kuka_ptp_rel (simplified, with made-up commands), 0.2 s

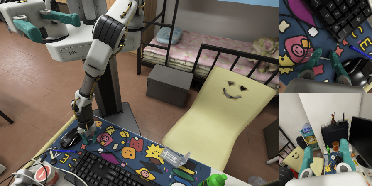R joints 18 -8 9 143 -63 -62 -143, 444 -85 555, 73 67 -7, 68 -73 4, 72. L joints -30 90 25 77 -113 35 -55, 393 -144 19, 42 -7 -90, -15 -99 0, 20. Torso joints 786. Camera 746 -33 655, -65 25 -72, 34 94 2

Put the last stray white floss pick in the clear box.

R: PTP_REL {A1 0.01, A2 0.06, A3 -0.01, A4 -0.06, A5 -0.03, A6 0.00, A7 0.02}
L: PTP_REL {A1 -0.30, A2 0.05, A3 -0.46, A4 0.87, A5 -1.96, A6 -0.55, A7 0.65}
L: GRIP(20.0)
